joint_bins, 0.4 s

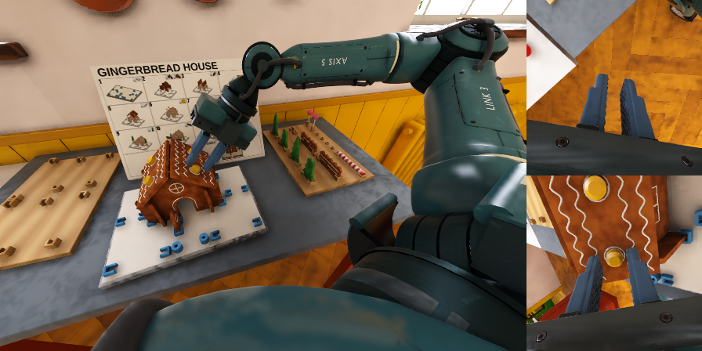R joints 124 55 -111 119 -55 49 67, 409 -87 140, 14 63 -76, -16 -74 -65, 26. L joints 167 61 -134 93 123 -115 136, 348 391 291, 0 1 -100, -94 -35 0, 15. Torso joints 250. Base. Head -32 43. Camera 100 -44 364, 62 -39 -68, -53 -85 0

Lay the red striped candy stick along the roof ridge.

140 162 128 130 128 176 114 46 128 128 128 128 128 128 128 34 128 128 128 128 128 128
